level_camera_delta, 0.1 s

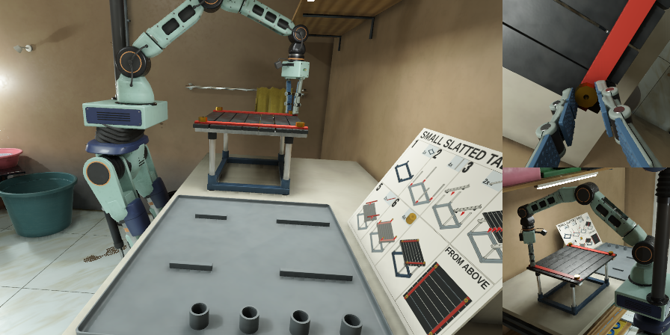R 173 115 1282, 0 100 0, -66 0 75, 26. Base. Camera 362, 1 28 96, 100 -5 0

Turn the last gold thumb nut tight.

R500500499499520500515 B500500500
